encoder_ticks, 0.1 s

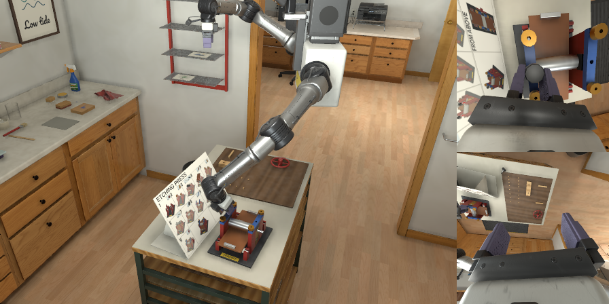R joints 122 21 -99 79 -62 98 -123, 544 -87 699, 0 0 -100, 0 -100 0, 94. L joints 66 61 -112 54 128 -73 -149, 411 556 170, -32 -39 -86, -79 62 1, 28. Torso joints 747. Base. Camera 345 1841 1195, 4 -86 -50, -100 -5 1
3433,2290,919,2948,1348,3166,653,94,2795,2736,773,2659,3506,1212,349,28,747,0,0,2048

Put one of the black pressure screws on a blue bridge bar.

3433,2290,919,2948,1348,3166,653,94,2791,2734,774,2655,3507,1213,347,0,747,0,0,2048
